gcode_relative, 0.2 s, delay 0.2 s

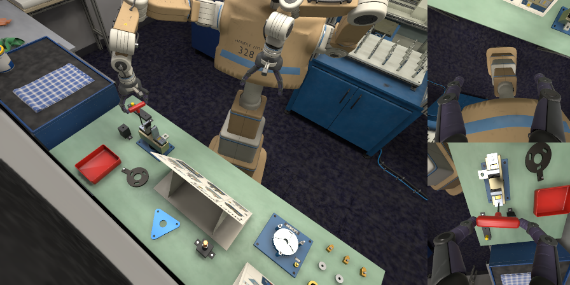R 411 -458 249, -1 0 -100, 86 -50 -1, 73, tips 0 -47 146, 0 43 147. L 281 38 416, 0 0 -100, 0 -100 0, 126, tips 0 75 146, 0 -74 147. Base. Camera 989 41 1004, -56 -13 -82, -31 95 6

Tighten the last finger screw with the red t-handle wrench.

T1 G91 G1 X-0.1 Y0.1 Z3.4 A-0.1 B-0.5 C5.5 S58.1
T2 G91 G1 X-0.4 Y0.5 Z0.1
